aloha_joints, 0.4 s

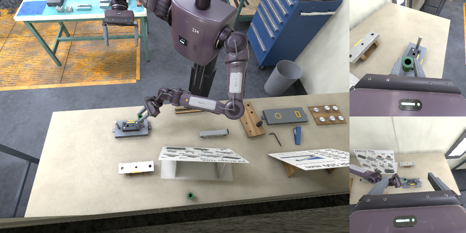R joints 130 66 -79 126 -71 19 -59, 451 -128 1414, 57 49 -65, 69 -72 6, 110. L joints 50 36 -82 109 -11 -53 -102, 535 -19 1013, 72 -33 -62, -42 -91 -1, 30. Torso joints 860. Base. Camera 791 434 1922, -37 -29 -88, -64 77 2
[0.866, 0.629, -1.432, 1.899, -0.194, -0.931, -1.779, 0.27, 2.269, 1.150, -1.386, 2.200, -1.242, 0.328, -1.026, 1.00, 0.860, 0.000, 0.000, 0.000]

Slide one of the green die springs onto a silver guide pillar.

[0.866, 0.627, -1.461, 1.880, -0.150, -0.916, -1.800, 0.01, 2.269, 1.151, -1.386, 2.201, -1.242, 0.328, -1.026, 1.00, 0.860, 0.000, 0.000, 0.000]
